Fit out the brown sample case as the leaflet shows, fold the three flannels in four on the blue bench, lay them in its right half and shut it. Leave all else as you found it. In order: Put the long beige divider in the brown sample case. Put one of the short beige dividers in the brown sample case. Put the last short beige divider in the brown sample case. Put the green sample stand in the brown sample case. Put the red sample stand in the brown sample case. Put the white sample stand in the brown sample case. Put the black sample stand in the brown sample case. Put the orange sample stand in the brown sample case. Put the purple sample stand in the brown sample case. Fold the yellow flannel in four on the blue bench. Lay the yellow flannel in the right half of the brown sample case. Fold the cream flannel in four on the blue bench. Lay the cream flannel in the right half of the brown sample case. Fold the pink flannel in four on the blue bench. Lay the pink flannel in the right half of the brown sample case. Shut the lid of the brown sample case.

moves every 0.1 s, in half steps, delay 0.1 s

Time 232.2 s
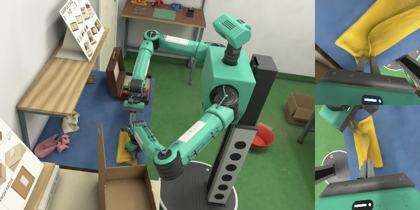C538 R504784567498591458400500505001e522706676 L512806525500600500574500567012e544719444

L504498502500500500497
hold
L502498501499500502497
hold
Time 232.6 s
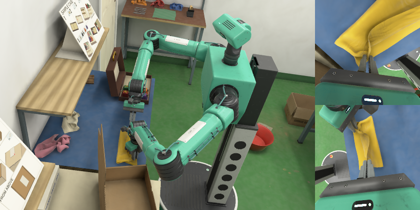C538 R504784567498591458400500505001e522706676 L512806525500600500574500567002e544719444

L502498501500500500497
hold
hold
L501498503500500500506
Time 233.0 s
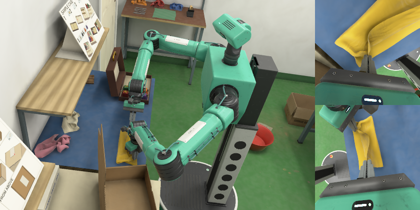C538 R504784567498591458400500505001e522706676 L512807525500600500574500567002e544719443

hold
hold
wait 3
R502500505 L500492500497504501500
R500500509502500501500 L496486498497508501500
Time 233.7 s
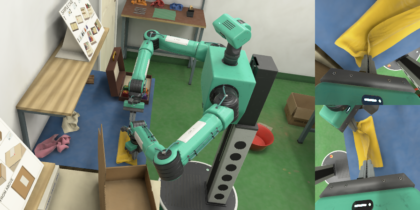C538 R504784567498591458400500505001e522706677 L512806525500600499575500566002e543719444

R496500512504502500500 L495480497497512501500
R493500512507502499500 L491474495496516500500
R491500513509500500500 L487472495494518499500
R488500514509500500500 L484472496494520499500
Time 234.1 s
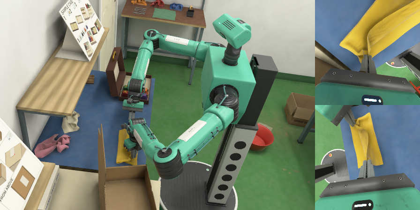C538 R502785569498592462400500506001e522705676 L510802524500600497581502559002e543717444

R486500513509500500500 L482470495496522500500
R483498511509500500500 L483470493496522500500
R479494509509500500500 L480472494496520500500
R477494508509500500500 L480474494494520499500e486478509
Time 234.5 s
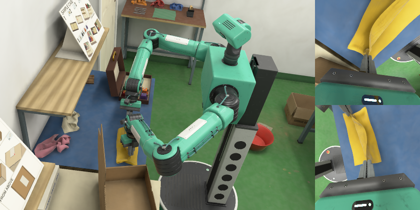C538 R498785571498595469400500506001e521703674 L505796522500600493590503544002e541713444

R476496510509500500500 L480472496494520499500
R476496510507500499500 L478470495494522499500
R476496510507500499500 L478472495494522499500
R477498508506500501500 L475472496495520497500
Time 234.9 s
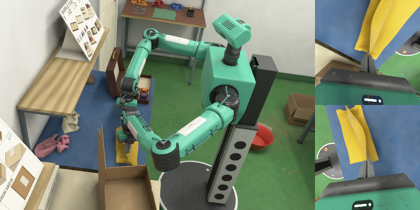C538 R492784573499597475400500506001e520701671 L500790520499599489596504529002e539709446

R477498508504500500500 L473474495495520497500
R477498508504500500500 L471478496494520499500
R478498507 L468484496494520499500
R479500505503500499500 L465490497494520499500
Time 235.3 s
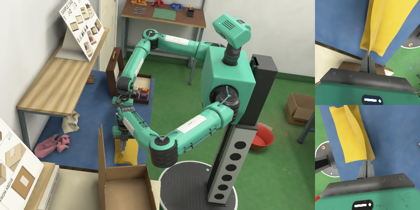C538 R488784574499598478400500505001e519701669 L494786519499599486599503516002e537707448

R477500506504500500500 L458494498496518498500
R478500504 L453496499496516498500
R478500504504500502500 L450498500498514499500
R480500503 L451500503498514499500e476494528
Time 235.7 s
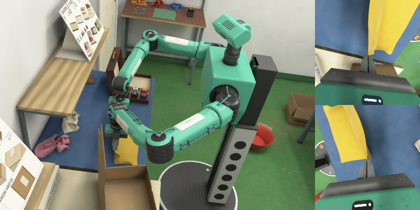C538 R482784575499598480400500505001e519702667 L484785519500599483600501503002e533706451

R485500503503500499500e497500485 L460500503498512499500e481498524
R489498503 L470498502497508501500e486498517
L484498500e492504511
R502500501 Le494502508
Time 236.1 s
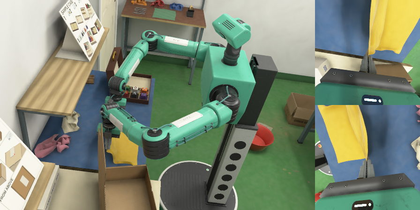C538 R479785575499598482400500505001e518702664 L476786518499598482600500495002e529705456

hold
hold
hold
hold
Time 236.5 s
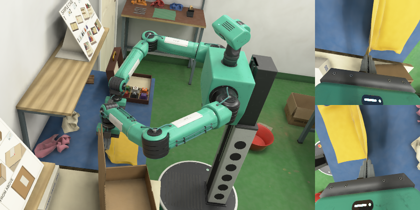C538 R479785575499598482400500505001e518702665 L476786519499598482600500495002e529705456

hold
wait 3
R508492502501500503500 L509494500502500501500
R515488501502500505500 L517488498503500504500
R525484500502502508500 L524484497502500508500
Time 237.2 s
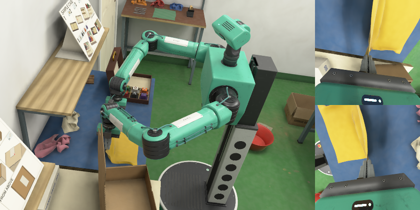C538 R480784575497598483400498505001e518701665 L477785518498599483600502495002e531705454

R532484499502500508500 L530484496501502510500
R534484500503500511500 L534486496503502511500
R534490500503500511500 L536490497503500511500
R535498498502500513500 L536498497503500511500
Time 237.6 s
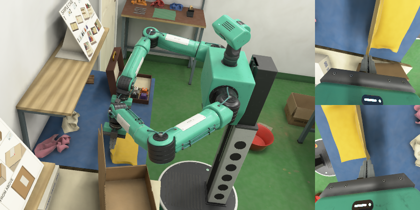C538 R486781574491598484401491506001e519697666 L483782517490598485599509495002e535704450

R535504498501500514500 L536504497502500513500
R537508499501500514500 L538510498501500514500
R536514501501500514500 L537514499500500516500
R534516500500500516500 L536516501500500516500
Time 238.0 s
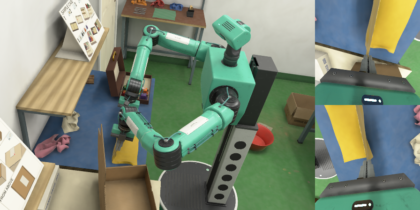C538 R494783574479597486402480505001e519694666 L491784516479597486598520495002e542706443

R532518499500500516500 L536518501500500513500
R532520499501500514500 L532520499500500513500e512510491
R530520500501500514500 L531520501500500516500e511512492
R530522500501500514500e495510484 L530522500500500516500e512516491
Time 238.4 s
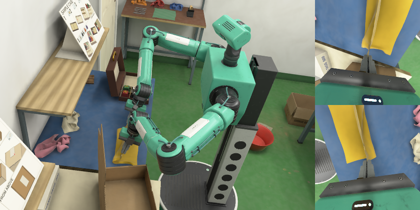C538 R500788574468594486405469505001e519695665 L498789516468594486595531495002e545708441

R530524500500500516500 L530524500501500514500e512516491
R528526499500500516500 L530524500501500514500e511518492
R527526501501500514500 L527526501500500516500
R526526503501500514500 L527526501500500516500
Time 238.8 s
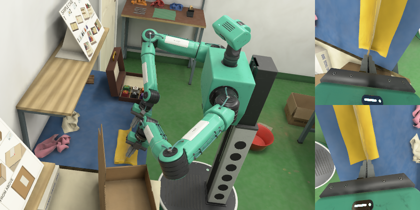C538 R505793573459590487409459505001e518698662 L503794516459590487591540495002e547711439

R527528501501500514500 L528526499501500514500
R526526498501500514500 L528524499501500514500
R526526498501500514500 L528526499500500513500
R525526500500500513500 L525526500501500512500
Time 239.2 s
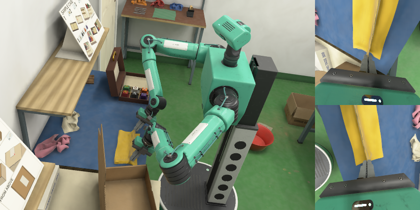C538 R511799573449585487414449505001e517707657 L509801515449585488586551496002e550718438

R522524501501500512500 L521522502501500512500
R517518502501500510500e499518481 L518518501500500509500
R512512502501500507500 L513512500501500507500
R509506500 L508506502
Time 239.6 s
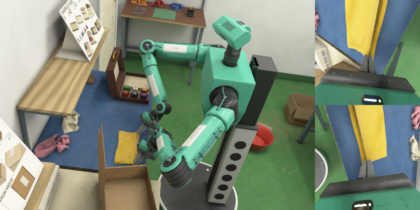C538 R514803573443581488418443504001e517711654 L513805515444582488583556496002e551722438

hold
hold
hold
hold
R502496501500500500514 L503494499500500500514
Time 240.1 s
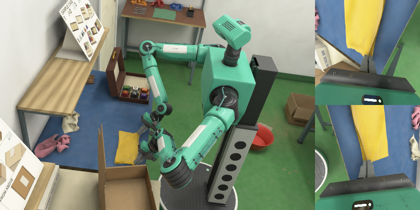C538 R515804573443581488418443505001e517712653 L513805516443581488582557496002e551723438

R504494502 L504492500
R508492502 L506492501
R511492501 L511492501
R516488500 L515488501
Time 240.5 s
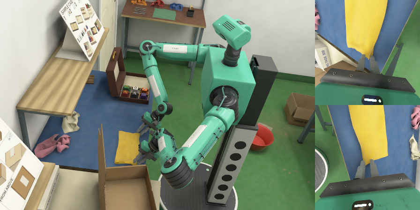C538 R516803573443581488418443505015e517712653 L514804515443581488582557496016e552722438

R521484500 L521484500
R522476501 L522476501
R522474501 L522474501
R515482501 L515482501
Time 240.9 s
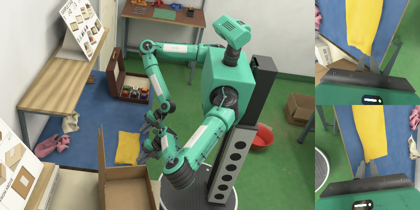C538 R520799573443581488418443505015e517711653 L518801515443581488582557496016e553722436

L506492501
R502498501
hold
hold
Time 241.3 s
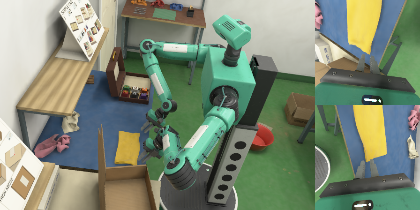C538 R521798573443581488418443504015e517710652 L519799515443581488582557496016e554721435

hold
R501494507501500498525 L501496503501496498525
R500492513503502495500 L500492504505492496500
R500488521504502493500 L499488506510488494500
R499484527505504491500 L499488506514484491500
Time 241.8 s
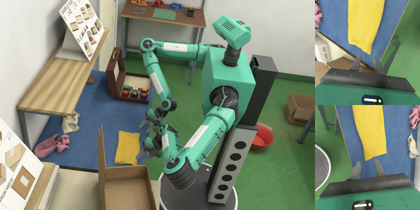C538 R520797575445583490416445504040e517708655 L519798516446583488584555503041e554720435

R499482531506504489500e502468526 L496486507515480490500
R500482534507504488500 L494486508515478490500
R500484534507504488500 L494486508515480490500
R500484534507504488500 L494488508515480490500
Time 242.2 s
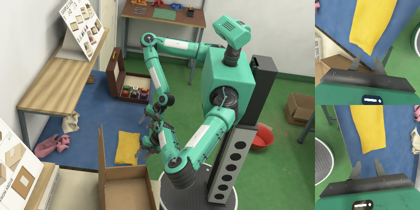C538 R520793582452588495412452504040e517701661 L517796517454588490586547521041e554719435

R500484534507504488500 L494490506516478488500e499486497
R499486536507504488500 L493492505516478488500e498486499
R501488537504504488500 L492494507515480490500
R501490537504502488500 L492496507515480490500
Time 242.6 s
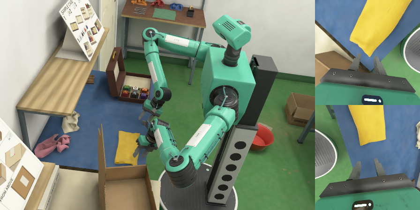C538 R520791589460592500408460505040e519697667 L515794518463593494584536540041e554716435

R502492535503500490500 L490498506512476491500
R502492535499500493500 L489498503509474491500
R501492537497500494500 L489500503507476490500
R499492536497500494500e517484543 L488498505507476490500
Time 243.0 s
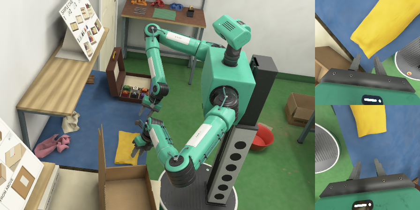C538 R519789595466594501406466505040e521694674 L513794519470595496579528555041e554717435

R499492536498500492500 L486498504507474490500
R501492537498500492500 L486500501506474492500
R501492537497500494500 L486500501506474492500
R502494538497500494500 L485500503507474490500
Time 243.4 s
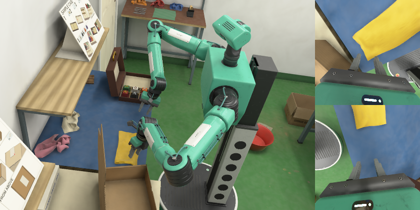C538 R519788603471596499404471505040e525691683 L510795519477597496568519571041e552717436

R502494539498500492500 L485498503507474490500
R502494539498500492500 L486500501507474490500e488498509
R502494539498498492500 L486500501506476492500e489496508
R502494539499498493500 L486500501506476492500
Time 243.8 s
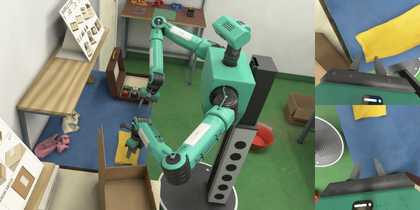C538 R519787611477597496403477506040e531690693 L506795519485599497554510584041e550717438

R502494538498500495500 L488500501507474490500
R502494538497500494500e528490536 L490500501507474490500
R503494540498500492500 L491504500505474491500
R502496542498500492500 L491508500504474493500
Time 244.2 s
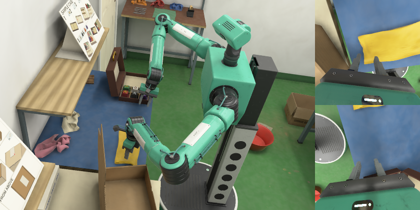C538 R519786620483598495402483505040e538687704 L503796519493600500535502594041e549718439

R502498542497500494500 L491512500504472493500
R503496540497500494500e535512540 L493516501504472493500
R504496539499500493500e537524545 L493518501501474494500
R503498536499500493500 L494518499503478495500
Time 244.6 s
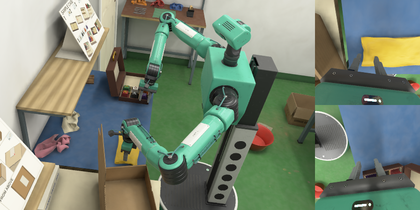C538 R519785628487599493401488506040e544688711 L501799519497600502518499598041e548720440

R503500529498500495500 L496514500503482495500
R502498522 L498510499502486496500
L500506500
hold
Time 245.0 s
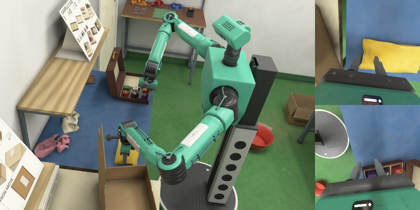C538 R519785633490599492401491506040e550691717 L500802519500600503505497600041e547722441

hold
R502500501
hold
L502508501
L503520504
L503524504
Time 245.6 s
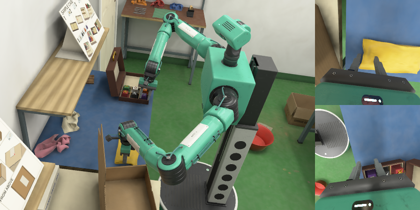C538 R519785633490599492401491506040e550691717 L500804519500600503505497600041e547723441

L504520502
L503516499
L502514501
L502510501
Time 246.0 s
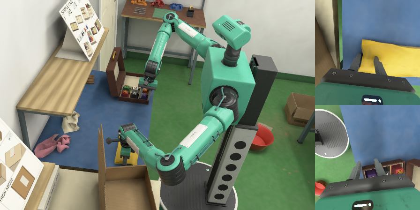C538 R519785633490599492401491506040e550691717 L500808519500600503505497600041e546725442

hold
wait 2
L502504501
hold
hold
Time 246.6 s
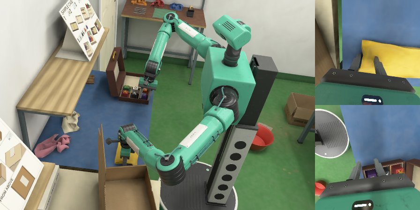C538 R519785633490599492401491506040e550691717 L500808519500600502505498600041e546725442

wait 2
L503502504502500501496
L502502505
L502502508502500501496
L502502508500500500496
L502502508
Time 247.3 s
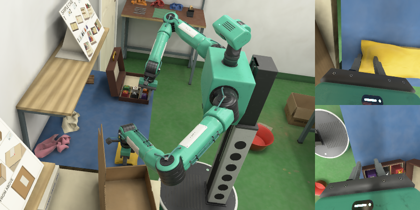C538 R519785633490599492401491506040e550691717 L500808520500600503505497600033e546725443

L503504506500500500496
L503504506
L503504506500500500496
L503502506
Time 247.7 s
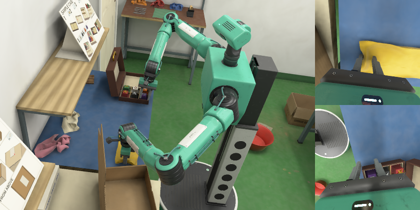C538 R519785633490599492401491506040e550691717 L500808521500600503505497600025e545725443

L503504506500500500496
L503504506
L503504506500500500496
L503504506
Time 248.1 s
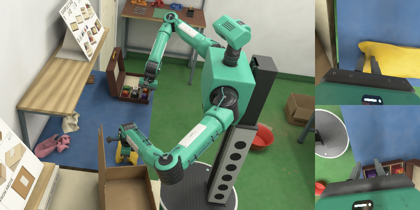C538 R519785633490599492401491506040e550691717 L500808522500600503505497600016e545726444

L503504506500500500496
L503504506
L502502508500500500496
L502504508
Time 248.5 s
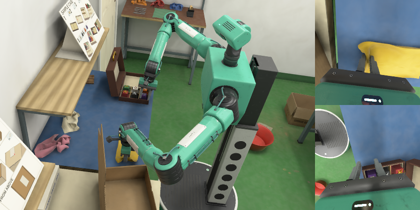C538 R519785633490599492401491506040e550691717 L500808523500600502505498600011e544726444

L503504506501500498497
L504502505
L503504504502502501497
hold
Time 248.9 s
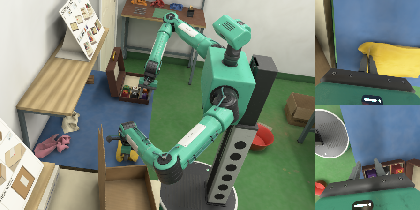C538 R519785633490599492401491506040e550691717 L500808524501600503505497600003e544726445

L502502501500500500500
hold
hold
L502494505499500502500
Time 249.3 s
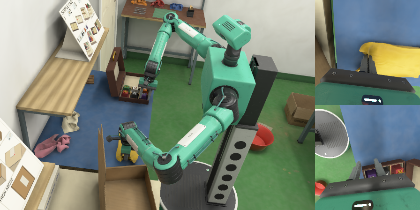C538 R519785633490599492401491506040e550691717 L500808524501600503505497600003e544726445

L501490510497500501500
L502482517496500500500
L503476520493500501500
L502472522492500502500
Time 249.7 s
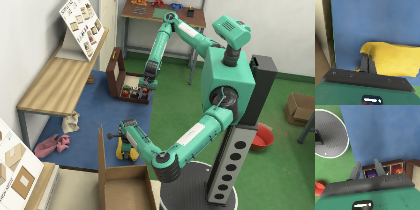C538 R519785633490599492401491506040e550691717 L500805527500600499505501600003e541726447

L502470522492500502500
L503468524491500500500
L503468524489500499500
L503470524488500501500
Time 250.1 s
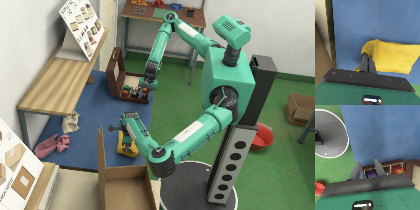C538 R519785633490599492401491506040e550691717 L501799532500600492505508600003e536724452

L503472524490500501500
L502472526490500501500
L501474528488500501500
L501476528488500501500
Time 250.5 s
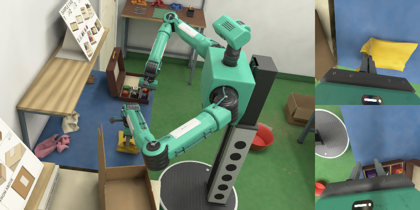C538 R519785633490599492401491506040e550691717 L501793537499599486505514599003e531723457

L502476530488500501500
L504478531486500501500e465486547
L504482531486500501500
L503492533487500502500
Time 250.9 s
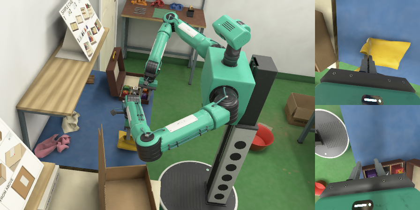C538 R519785633490599492401491506040e550691717 L501789543498597476505524597003e524721466

L503502533488500501500
L501508532487500500500
L501512532486500501500
L504514531487500502500
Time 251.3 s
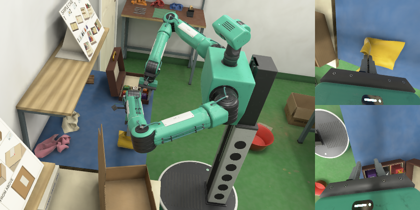C538 R519785633490599492401491506040e550691717 L500790551498594465505535594003e517722480

L504516530488500501500e479494557
L503520529488500501500e477480560
L501520528488500501500e481490556
L502522526488500501500e488508552
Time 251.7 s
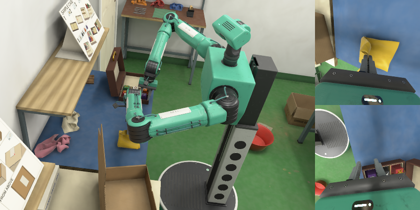C538 R519785633490599492401491506040e550690717 L501794557498591458505542591003e514720489

L503524524490500501500e491514550
L503524524490500501500e490502552
L503526524490500501500e489492558
L500524521491500500500e492496553
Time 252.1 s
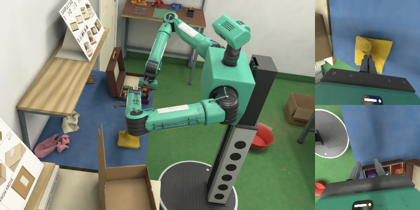C538 R519785633490599492401491506040e551691717 L501799563498587451504549587003e511721501

L501522519493500501500
L501518514495500502500
L502512508
L503506504
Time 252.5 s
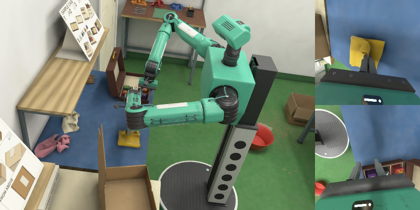C538 R519785634490599492401491506040e550691717 L500804567497584446504554584003e510722510

L503502499500500500500
hold
L501498498
L501498498
L501498498500500500519
L503496499
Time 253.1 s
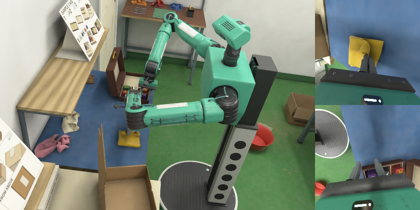C538 R519785634490599492401491506040e551691717 L501805567497584446504554584003e510723511

L503492504
L502492505
L502494505
hold
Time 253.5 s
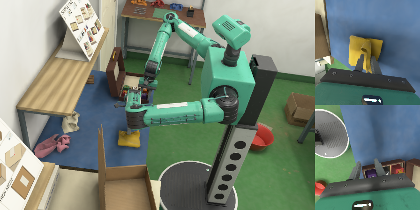C538 R519785634490599492401491506040e551691717 L501804568497584446504554584022e510723512

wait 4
L502498496
hold
hold
hold
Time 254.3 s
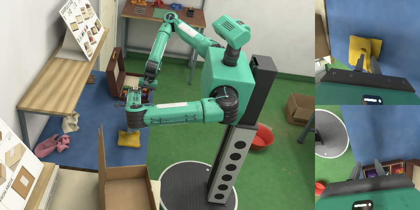C538 R519785634490599492401491506040e550691717 L501804568497584446504554584022e510722512

L503500504503500499500
L501500510506500501500
L503500515511500501500
L503500520514500499500
L503502524520500497500
